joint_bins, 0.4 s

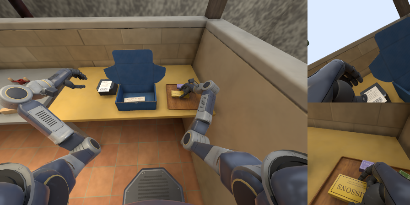R joints 0 40 27 69 20 -75 -7, 643 -225 30, 7 52 -85, 99 -14 0, 33, tips 15 14 125, 15 80 125, 6 45 63, -10 42 56, -22 42 51. L joints 27 40 17 98 50 -90 -30, 554 351 232, 52 -31 -80, -81 11 -57, 27, tips 15 -26 125, 21 -67 126, 4 -68 125, -12 -68 122, -28 -70 109. Torso joints 506. Base. Head -2 50. Camera 111 -3 582, 63 -3 -77, -4 -100 0

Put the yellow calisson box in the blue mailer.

109 133 123 156 116 108 156 48 128 128 128 128 128 128 128 128 128 128 128 128 128 128 128 128 128 128 128 128 128 128 71 128 128 128 128 128 128 128 128 128 128 128 128 128 128 128 128 128 128 128 128 128
